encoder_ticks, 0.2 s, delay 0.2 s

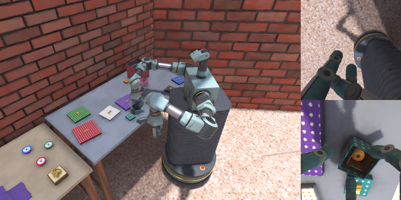R joints 95 20 -92 93 -121 109 111, 505 -52 877, 0 0 -100, -30 95 0, 62, tips 0 -38 147, 34 20 147, -34 20 147. L joints 143 64 -117 97 -119 139 -68, 402 422 1085, 0 0 -100, 69 -72 0, 32, tips 0 -34 130, 16 -14 157, -15 -7 155. Torso joints 258. Base. Camera 487 1148 1936, -6 -76 -64, -100 9 -1
3130,2271,1006,3106,677,3292,3309,62,0,-38,147,34,20,147,-34,20,147,3676,2775,715,3150,692,3634,1274,32,0,-34,130,16,-14,157,-15,-7,155,258,0,0,2048

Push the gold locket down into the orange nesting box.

3163,2269,1013,3098,696,3316,3292,62,0,-38,147,34,20,147,-34,20,147,3676,2775,715,3150,692,3634,1274,32,0,-33,130,16,-14,157,-15,-8,155,258,0,0,2048
